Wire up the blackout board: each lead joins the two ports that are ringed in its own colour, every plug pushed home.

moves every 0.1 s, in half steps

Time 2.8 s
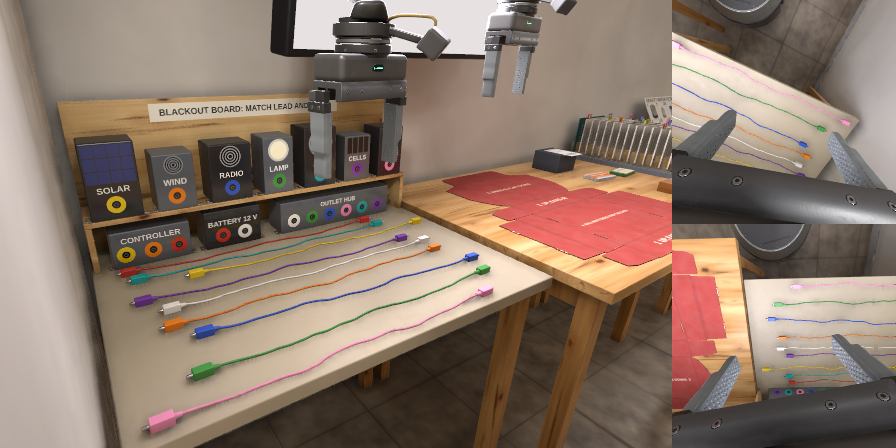C522 R577515449500600500429500430110e649446428 L508532376500600500429500430110e537459320

R500500500500500500460 L500500500500500500460
R500500500500526500460 L501514504502500503460
R500500500500568500460 L502534510507500507460
R500500500500598500460 L504562519512500511460
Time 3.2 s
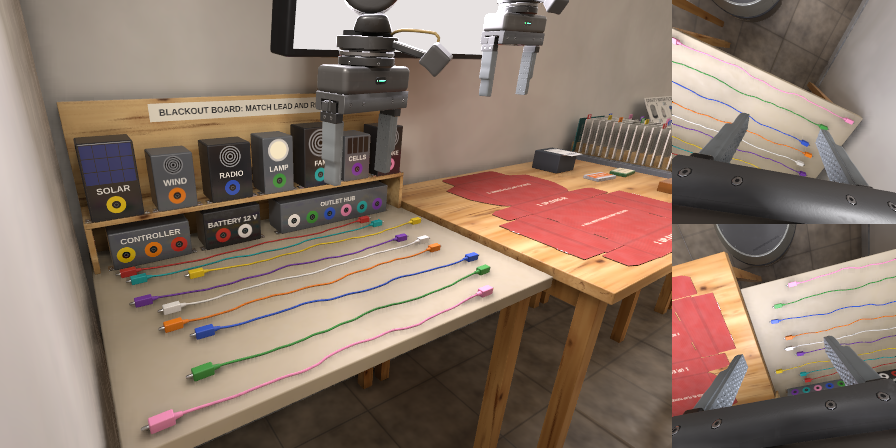C522 R577515449500600500411500455086e649447429 L509536378497600503429500430074e535461318

R500500500500606500460 L505588528516500516460
R500500500500606500460 L507602534521500520460e449568475
R500500500500606500461 L509604538522500521472e445582480
R500500500500606500500 L508604536524500520500e449584489
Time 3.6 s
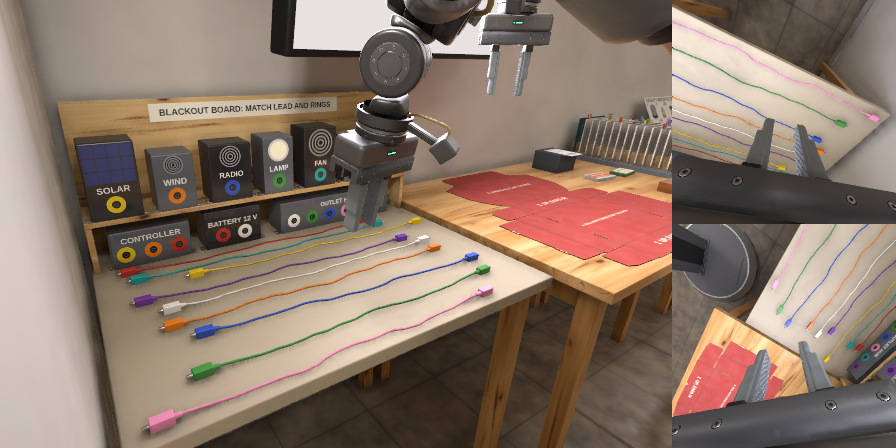C522 R577515449500600500404500528028e647448432 L510557385483597516429499430025e526474314

R500500500500608500500 L508606536522500521500e452588501
R500500500500608500500 L508604536522500521500e458586512
R500500500500606500500 L508602536521500520500e466578521
R501500502500606500500 L507588531520500518500e475564524
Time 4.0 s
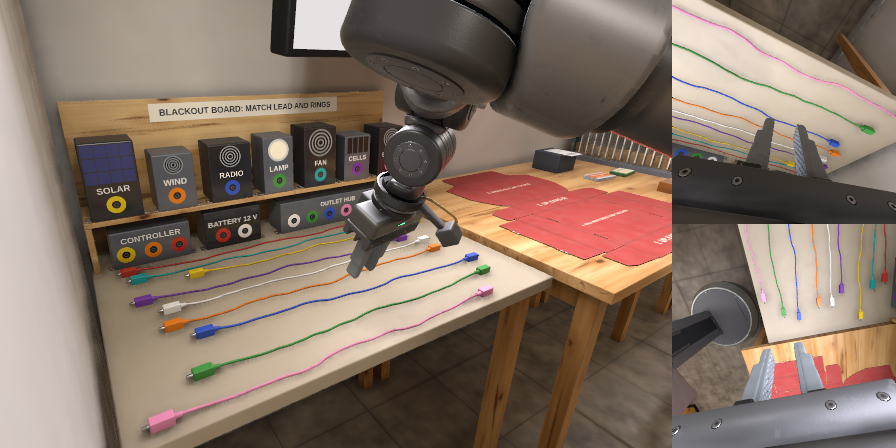C522 R577515449500600500451500587025e644452434 L511578392470590530429500430025e517491316

R502502499499604498500e492506498 L506570523515502514500e481556518
R502500499499606498500e498498494 L504542512508502509500e487542509
R502498499502606499500e499498496 L502518506505500504500
R502498499502606499500e500502500
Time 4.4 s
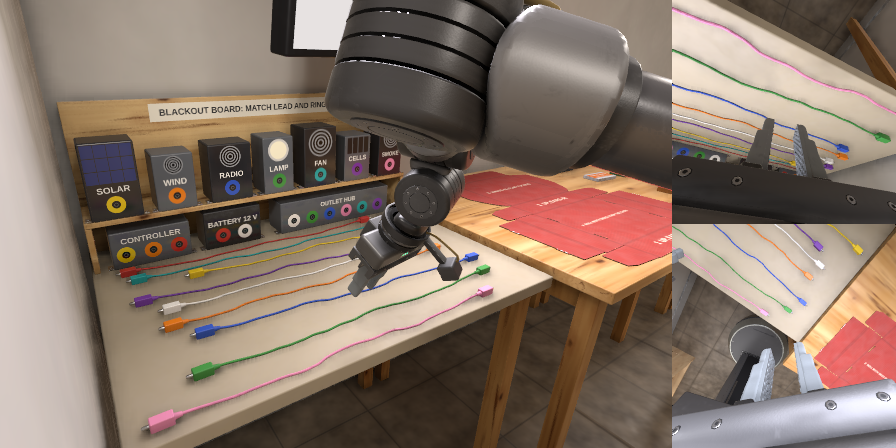C522 R577515449500600500524500597025e643452434 L512586395465587536429500430025e514499319

R502500499500606500500e500502500
R501500502500608500500e500502500
R501500502500608500500e501500502
R500500500500608500500e503498501
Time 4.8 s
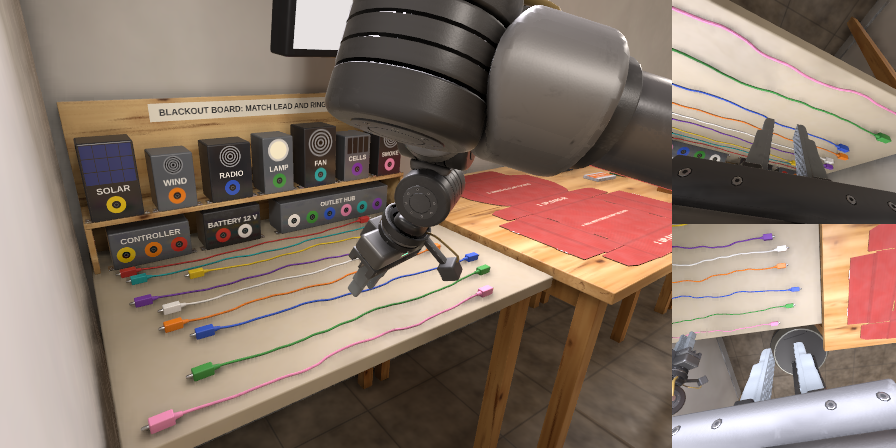C522 R577515449500600500584500554025e642453434 L512586395465587536429500430025e514499319

R500500500500606500500e503498501
R500500500500608500500e502498499
R502500499500606500500e500500500
R502500499500608500500e500502500
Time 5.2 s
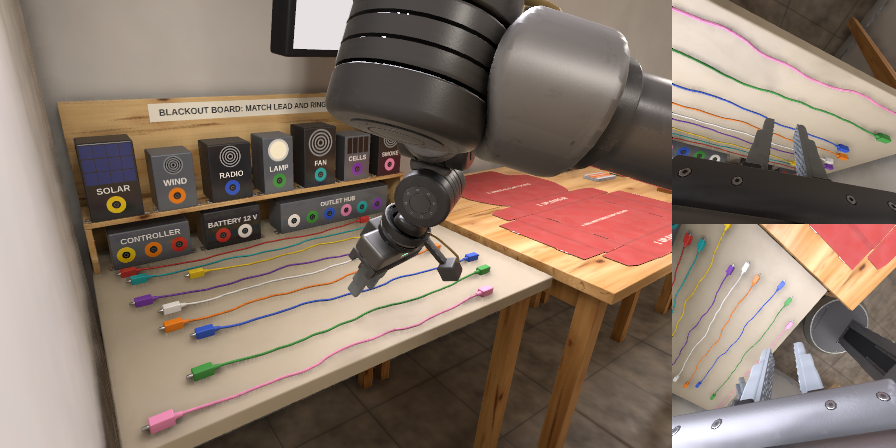C522 R577515449500600500598500481025e643452434 L512586395465587536429500430025e514500319

R500498500500608500500e498500501
R500500500500608500500e498500501
R500500500500608500500e500500500
R501500502500608500500e500502500
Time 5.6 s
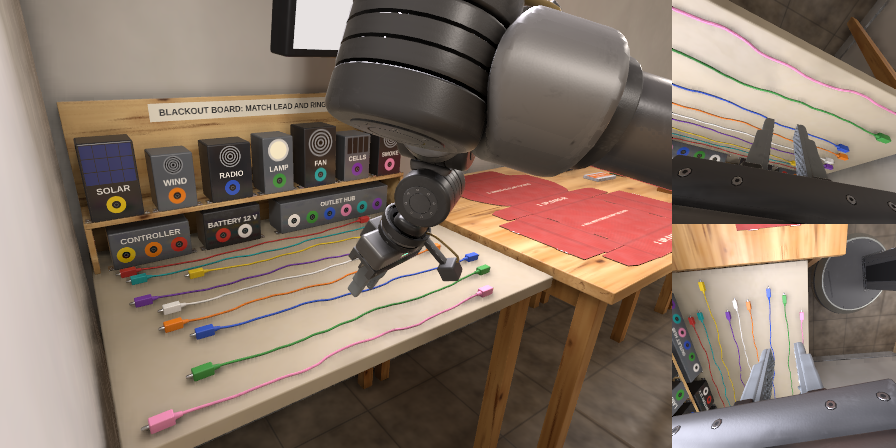C522 R577515449500600500566500425025e643453434 L512586395465587536429500430025e514500319

R501500502500608500500e502498499
R499512503500586500500
R497532509502552503500
R492558520503532505500e504522558 L500500500
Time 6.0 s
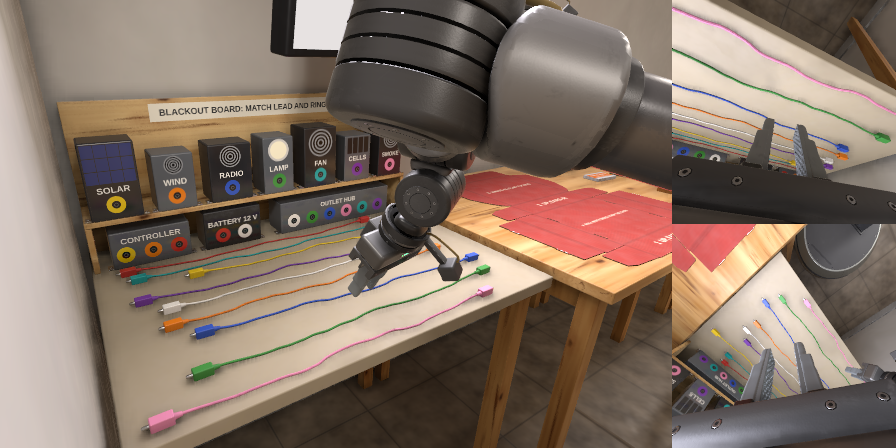C522 R577519450499600501510501400025e643454437 L512586395465587536429500430025e514500319

R492582530505532507500e508526568
R488594532506536508500e503536571
R487598531507536510500e496546571
R487600531505538511500e492554569
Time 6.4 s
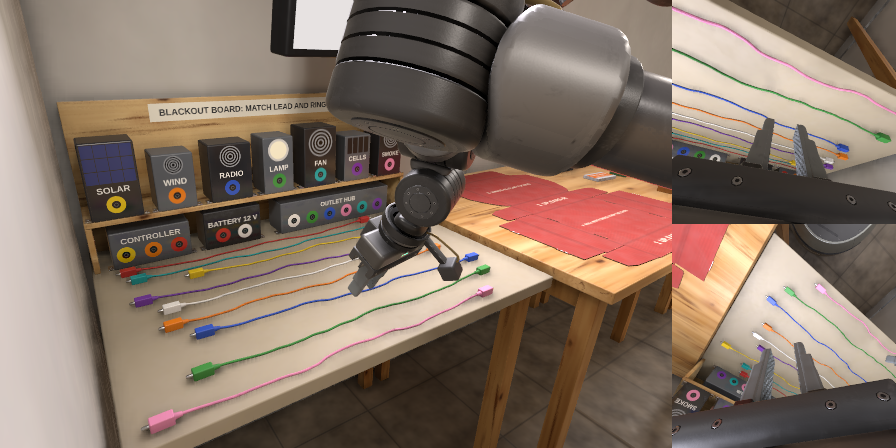C522 R574538457494600506484505401025e643461451 L512586395465587536429500430025e514499319

R488600532505538511500e490562566
R490598534505538511500
R490598534504536512500
R488600532504538512500
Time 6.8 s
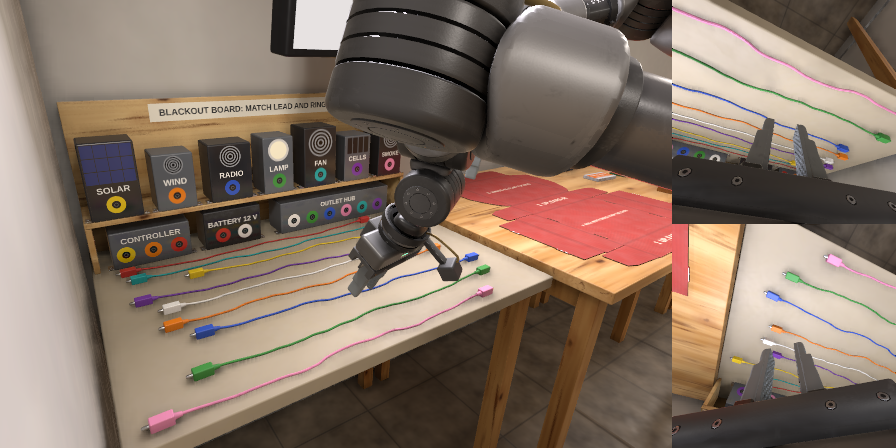C522 R572559464489599511458506409025e640474464 L512586395465587536429500430025e514499319

R488598532504538512500
R487598531502536513500e486566532
R488598532502536513500e485566527
R491586528501532512500e489566527
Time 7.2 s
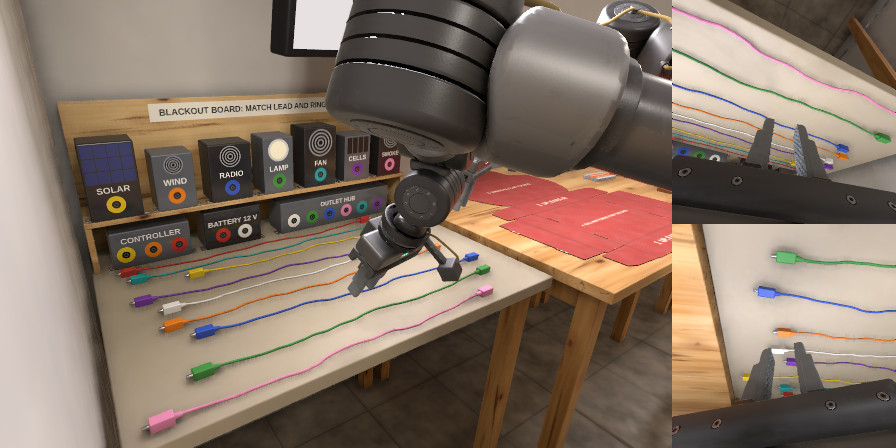C522 R569579470484597517436502424025e637488470 L512586395465587536429500430025e514500319

R493568522501526509500e494564526
R495538513500514507500e500546522
R499516506501506504500
hold
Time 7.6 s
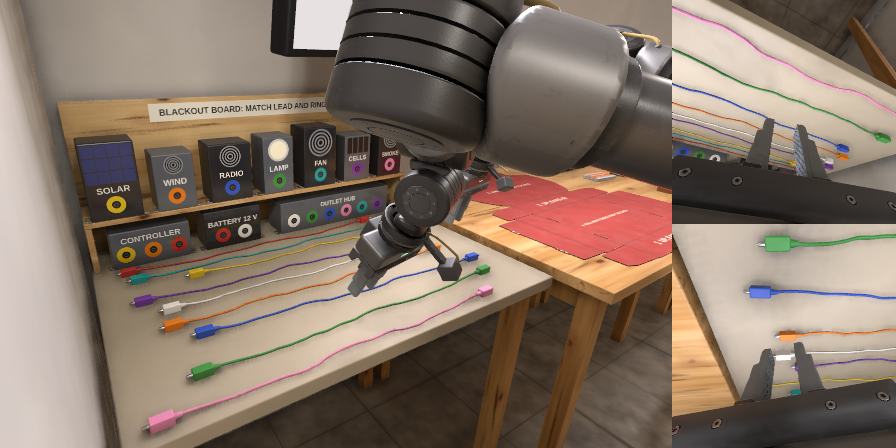C522 R568587473482597518428500430025e636498475 L512586395465587536429500430025e514499319

hold
hold
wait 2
L500500500
R500500500e497496499 Le498498501
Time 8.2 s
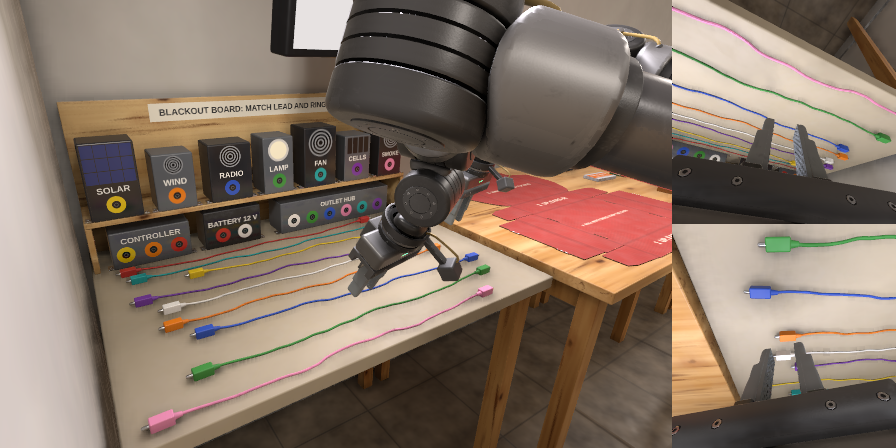C522 R569587472481597518429500430025e636498475 L512586395465587536429500430025e514500319

Re494494499 Le498496504
Re496494501 Le498494504
Re496496501 Le498494504
Re496494501 Le496494505
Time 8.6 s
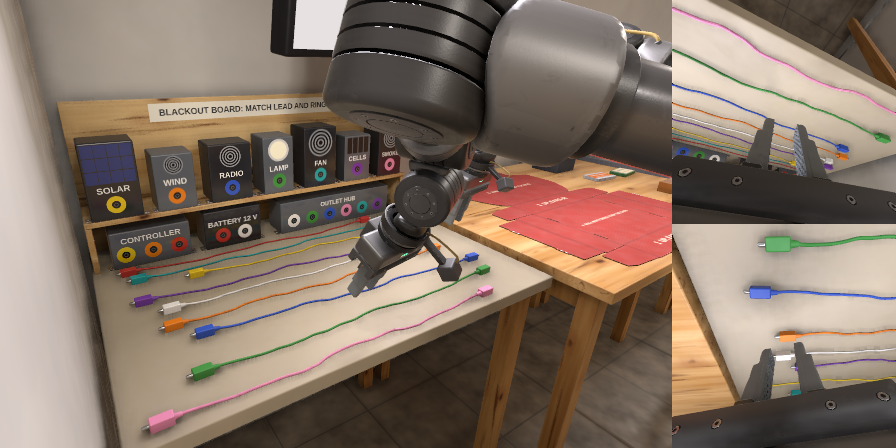C522 R568587472482597518429500430025e636497475 L512586395465587536429500430025e514498320

Re494492502 Le496492505
Re494492502 Le496492505
Re494492502 L500502500e496492505
Re494492502 Le496490505
